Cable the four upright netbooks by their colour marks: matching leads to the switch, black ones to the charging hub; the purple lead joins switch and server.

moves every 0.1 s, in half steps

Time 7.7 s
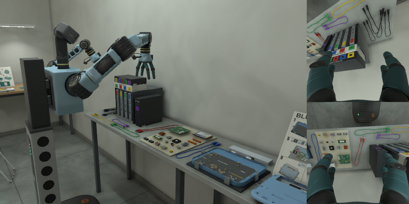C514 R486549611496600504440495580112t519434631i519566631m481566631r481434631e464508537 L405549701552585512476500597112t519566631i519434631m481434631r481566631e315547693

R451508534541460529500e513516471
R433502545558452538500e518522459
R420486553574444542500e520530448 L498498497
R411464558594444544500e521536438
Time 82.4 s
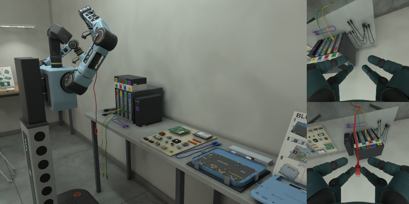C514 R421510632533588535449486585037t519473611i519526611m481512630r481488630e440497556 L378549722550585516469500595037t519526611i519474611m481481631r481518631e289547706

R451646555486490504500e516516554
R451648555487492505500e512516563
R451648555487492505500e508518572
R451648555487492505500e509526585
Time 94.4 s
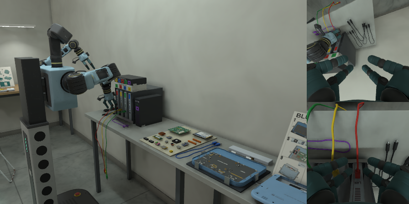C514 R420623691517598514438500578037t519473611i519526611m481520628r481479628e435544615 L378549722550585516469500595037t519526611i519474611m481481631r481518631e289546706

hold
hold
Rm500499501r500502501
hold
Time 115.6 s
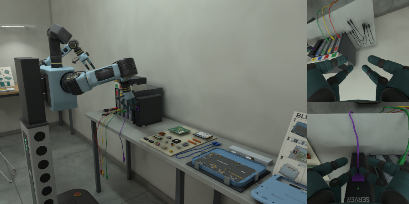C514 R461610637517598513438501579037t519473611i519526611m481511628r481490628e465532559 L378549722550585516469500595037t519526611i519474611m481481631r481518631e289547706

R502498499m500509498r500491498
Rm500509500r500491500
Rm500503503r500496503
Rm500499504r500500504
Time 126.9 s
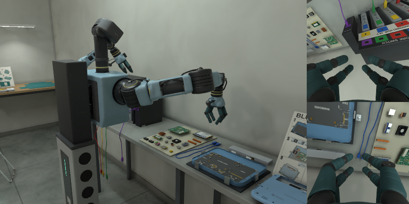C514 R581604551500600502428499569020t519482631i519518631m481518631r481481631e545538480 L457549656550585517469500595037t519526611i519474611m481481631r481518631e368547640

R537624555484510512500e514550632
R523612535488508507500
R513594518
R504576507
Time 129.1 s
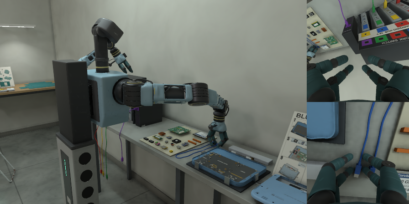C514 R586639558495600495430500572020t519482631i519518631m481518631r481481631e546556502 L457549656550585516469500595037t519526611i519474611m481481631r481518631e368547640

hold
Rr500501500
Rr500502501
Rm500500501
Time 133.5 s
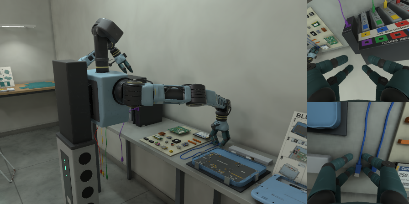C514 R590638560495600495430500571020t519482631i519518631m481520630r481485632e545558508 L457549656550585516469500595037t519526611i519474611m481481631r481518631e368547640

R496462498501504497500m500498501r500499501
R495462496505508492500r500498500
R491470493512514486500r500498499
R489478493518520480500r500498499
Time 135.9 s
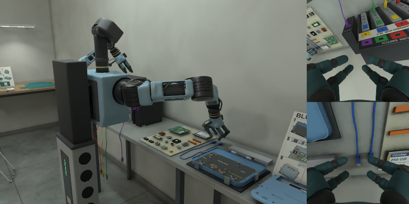C514 R587630559521597512448500585039t519472615i519527615m481528615r481473615e547547488 L457549656550585516469500595037t519526611i519474611m481481631r481518631e368547640

R498510501t500503498i500492496m500492496r500508496e500496512
R498506501t500502497i500499497m500498497r500502497e500498507
Rt500508496i500489494m500488494r500512494e500496507
Rt500515490i500479486m500479486r500521486
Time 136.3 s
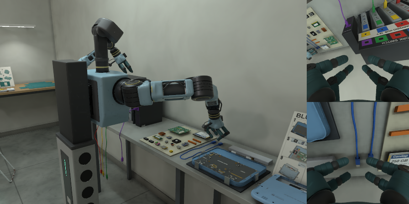C514 R587632560521597512447500585027t519477610i519521610m481520610r481479610e547547489 L457549656550585516469500595037t519526611i519474611m481481631r481518631e368547640

Rt500502498i500497497m500497497r500503497
Rt500493502i500510503m500510503r500490503
Rm500515506
hold
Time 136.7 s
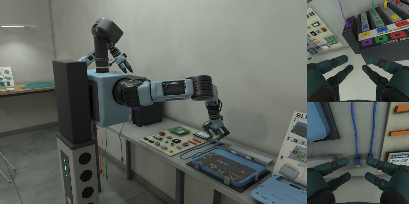C514 R587632560521597513447500585033t519475610i519524610m481524610r481476610e547547489 L457549656550585516469500595037t519526611i519474611m481481631r481518631e368547640

hold
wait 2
Rm500493505r500507505
hold
Rm500493504r500507504
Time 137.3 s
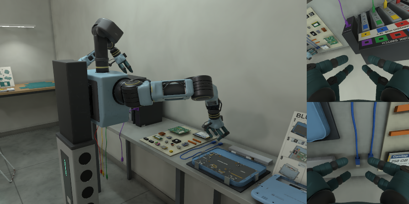C514 R587631560521597513447500585036t519474611i519526611m481524613r481477613e547547489 L457549656550585516469500595037t519526611i519474611m481481631r481518631e368547640

Rm500493504r500507504
Rm500492503r500508503
Rm500492503r500508503
Rm500492503r500508503
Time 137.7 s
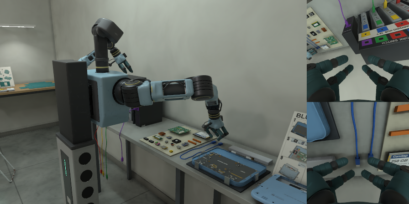C514 R587632560521597513447500585036t519474611i519526611m481514618r481486618e547547489 L457549656550585516469500595037t519526611i519474611m481481631r481518631e368547640

Rm500492503r500507503
Rm500496503r500504503
Rm500500504r500500504
Rm500503505r500497505
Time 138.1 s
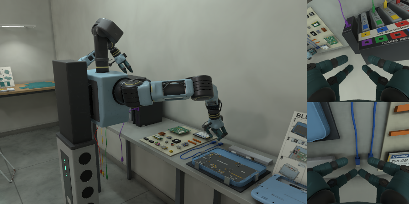C514 R587632560521597513447500585036t519474611i519526611m481508622r481492622e547547489 L457549656550585516469500595037t519526611i519474611m481481631r481518631e368547640

Rm500504505r500495505
Rm500505505r500495505
Rm500506504r500494504
Rm500506504r500494504
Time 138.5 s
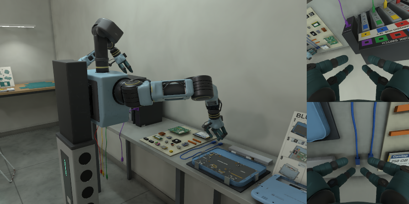C514 R587632560521597513447500585036t519474611i519526611m481514628r481486628e547547489 L457549656550585516469500595037t519526611i519474611m481481631r481518631e368547640

hold
hold
hold
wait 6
R504514491500496500500
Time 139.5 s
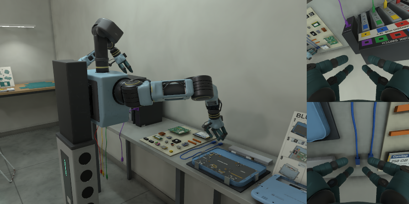C514 R587632560521597513447500585036t519474611i519526611m481518631r481482631e547547489 L457549656550585516469500595037t519526611i519474611m481481631r481518631e368547640

R505528485500492500500
R506536487501492502500
R500534493
R497526502
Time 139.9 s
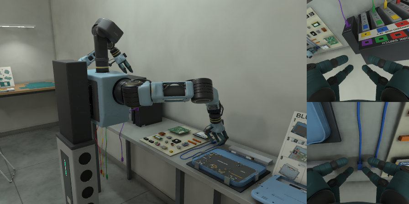C514 R588637558520597514444500583036t519474611i519526611m481518631r481482631e547549489 L457549656550585516469500595037t519526611i519474611m481481631r481518631e368547640

R492518507
R494510506
R497506502
R499504498
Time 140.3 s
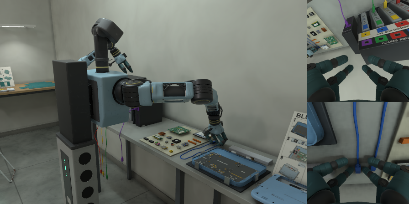C514 R588639559520597514444500583036t519474611i519526611m481518631r481482631e547551490 L457549656550585516469500595037t519526611i519474611m481481631r481518631e368547640

hold
hold
hold
Rm500492500r500508500
Rm500480491r500520491
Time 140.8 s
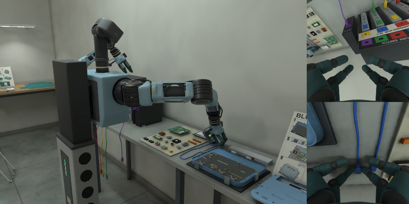C514 R588640559520597514444500583036t519474611i519526611m481514631r481485631e547551490 L457549656550585516469500595037t519526611i519474611m481481631r481518631e368547640

Rm500480491r500520491
Rm500480490r500520490
Rm500480490r500520490
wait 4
R499476498
R498450497502498499500
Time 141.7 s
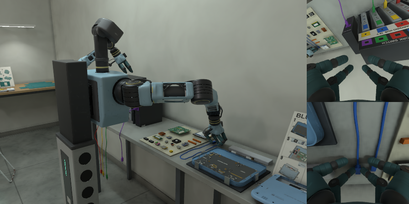C514 R588639559520597514444500583036t519474611i519526611m481512630r481488630e547551490 L457549656550585516469500595037t519526611i519474611m481481631r481518631e368547640

R497426495514490503500
R496412489527482507500
R492394484546474510500e482486392
R490378480557470510500e473492381
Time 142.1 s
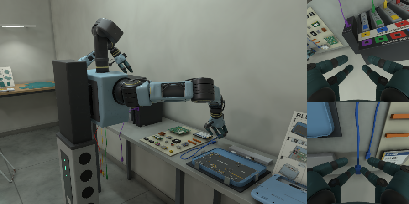C514 R587625558515595528437488577036t519474611i519526611m481512630r481488630e546547478 L457549656550585516469500595037t519526611i519474611m481481631r481518631e368547640

R488360479563472509500
R485350479566474505500
R481346481564480499500
R480344482561484494500
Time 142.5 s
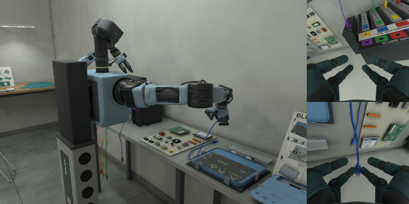C514 R584601556506579561428461557036t519474611i519526611m481512630r481488630e539548459 L457549655550585516469500595037t519526611i519474611m481481631r481518631e368547640

R478344483557490489500
R477344486555494486500
R476344487551498484500
R476344487547498481500
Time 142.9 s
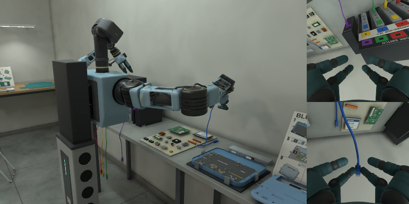C514 R581575554508556583422452540036t519474611i519526611m481512630r481488630e531550447 L457549655550585516469500595037t519526611i519474611m481481631r481518631e368547640

R474344488540500478500
R475344489535500477500
R475344489531502477500
R477344488528500476500
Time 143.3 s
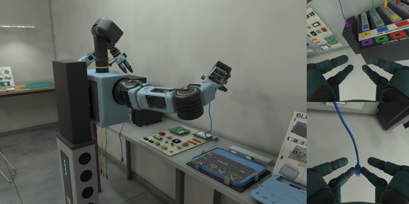C514 R577548552514536592416455531036t519474611i519526611m481512630r481488630e527550441 L457549655550585516469500595037t519526611i519474611m481481631r481518631e368547640

R478344487522500475500
R478344487518498475500
R479342489512498477500
R479342489509498476500e519462528
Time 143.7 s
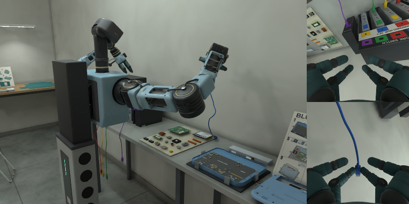C514 R574522550518523596410464526036t519474611i519526611m481512630r481488630e528547443 L457549655550585516469500595037t519526611i519474611m481481631r481518631e368547640

R480342486504498476500e523450535
R478342483500496477500e522440540
R467348473497496479500e517436541
R454356462495496480500
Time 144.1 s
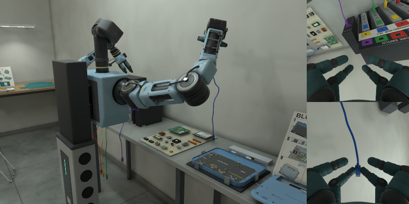C514 R571496548519521596406476524036t519474611i519526611m481512630r481488630e531538449 L457549656550585516469500595037t519526611i519474611m481481631r481518631e368547640

R432374445492496484500
R413396429491496485500
R396426416489496486500
R387454405488496484500
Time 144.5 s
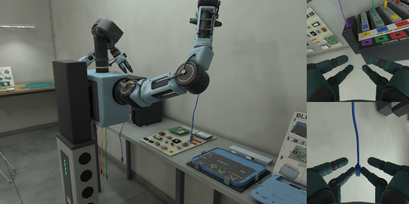C514 R558477537519524595403486522036t519474611i519526611m481512630r481488630e531530451 L457549656550585516469500595037t519526611i519474611m481481631r481518631e368547640

R381478399487496487500e473498467
R378492398486496488500
R374502403487496489500
R372512411488496491500
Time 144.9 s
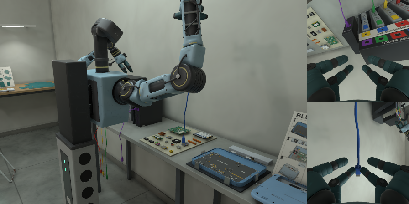C514 R538474521519529594402496521036t519474611i519526611m481512630r481488630e526531446 L457548655550585516469500595037t519526611i519474611m481481631r481518631e368547640

R372534439490496495500
R377554469491498496500
R394564494493498497500
R415560506
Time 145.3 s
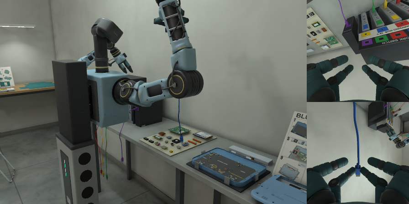C514 R517481513520533592402500521036t519474611i519526611m481512630r481488630e524534442 L457549655550585516469500595037t519526611i519474611m481481631r481518631e368547641

R447542509
hold
hold
hold
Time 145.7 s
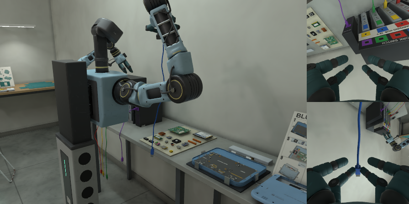C514 R511486514519533592402501520036t519474611i519526611m481512630r481488630e523537440 L457549655550585516469500595037t519526611i519474611m481481631r481518631e368547640

hold
hold
hold
hold
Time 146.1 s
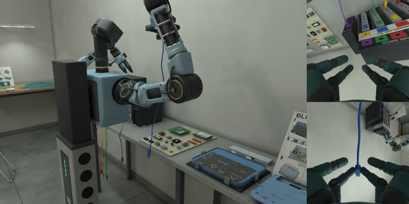C514 R511486514519533592402500520036t519474611i519526611m481512630r481488630e523537440 L457549655550585516469500595037t519526611i519474611m481481631r481518631e368547640

R497500499
hold
hold
hold
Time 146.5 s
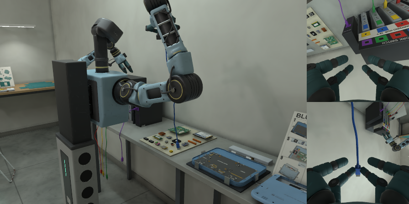C514 R511486515519534592402500520036t519474611i519526611m481512630r481488630e523537440 L457549656550585516469500595037t519526611i519474611m481481631r481518631e368547640

B500502500
B499507500
B497516500
B495526500
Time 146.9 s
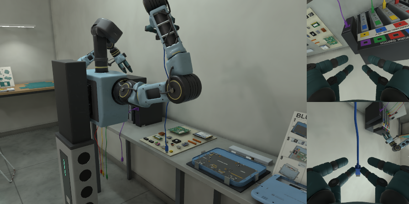C514 R510487516519533592402500520036t519474611i519526611m481512630r481488630e521537442 L456548657550585517469500595037t519526611i519474611m481481631r481518631e366547643

B493535500
B491543499
B490549499
B489555500
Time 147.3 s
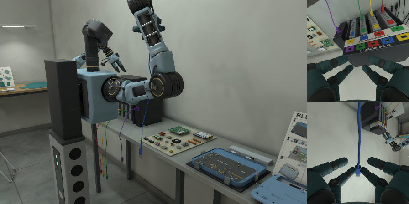C514 R495486528519533592402500520036t519474611i519526611m481512630r481488630e507537454 L441548669550585516469500595037t519526611i519474611m481481631r481518631e352547654

B489560500
B488564499
B487566499
B487568500
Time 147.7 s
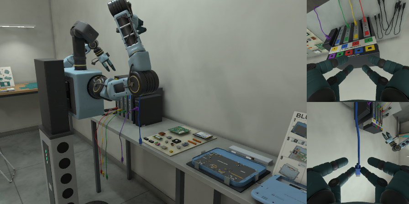C514 R474486546519534592402500520036t519474611i519526611m481512630r481488630e486537472 L421549687550585516469500595037t519526611i519474611m481481631r481518631e331547673

B487568500
B487566499
B488563499
R500500496 B489559500
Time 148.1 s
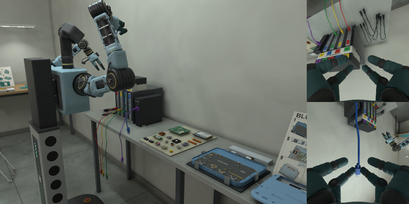C514 R451486566519534592402501520036t519474611i519526611m481512630r481488630e463537491 L398549707550585516469500595037t519526611i519474611m481481631r481518631e309547692

B489554500
B490548500
B492542500
B494534500
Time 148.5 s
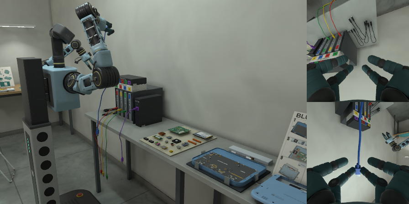C514 R434486580519534592402501520036t519474611i519526611m481512630r481488630e447537505 L381549721550585516469500595037t519526611i519474611m481481631r481518631e293547706

B495525499
B497516499
hold
hold
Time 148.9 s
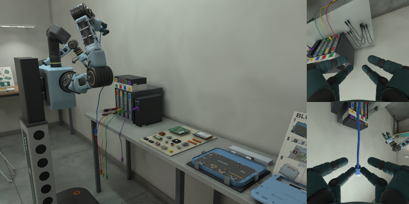C514 R428486585520534592402501521036t519474611i519526611m481512630r481488630e441537510 L376549726551585516469500595037t519526611i519474611m481481631r481518631e287546712

hold
hold
hold
hold
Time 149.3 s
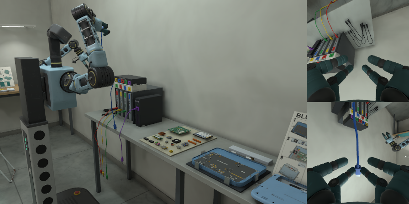C514 R429486584519534592402500520036t519474611i519526611m481512630r481488630e441537510 L377548726550585516469500595037t519526611i519474611m481481631r481518631e287547711

hold
hold
hold
hold
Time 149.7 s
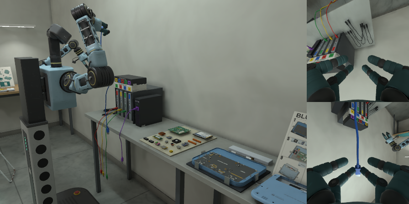C514 R429486585519534592402500520036t519474611i519526611m481512630r481488630e441537510 L377549726550585516469500595037t519526611i519474611m481481631r481518631e287547711

hold
hold
hold
hold
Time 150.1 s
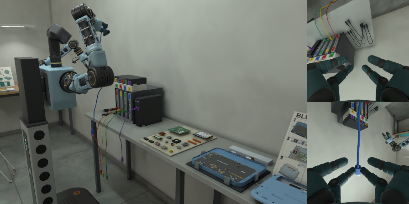C514 R429486585519534592402500521036t519474611i519526611m481512630r481488630e441537510 L376549726550585516469500595037t519526611i519474611m481481631r481518631e287547711

hold
hold
hold
hold
